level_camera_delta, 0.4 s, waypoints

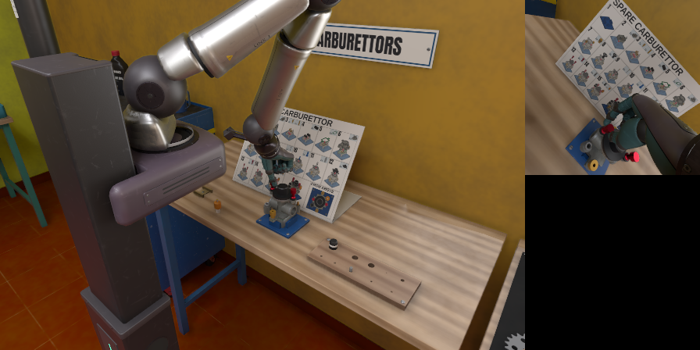R 20 526 912, 0 100 0, 43 0 90, 0, tips 6 38 124, 26 54 125, 7 45 69, -10 42 62, -22 40 56. Base. Camera 657, -1 48 87, 100 2 0

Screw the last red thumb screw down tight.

R500500500t511506497i495493496m500500500r500500500l501500499
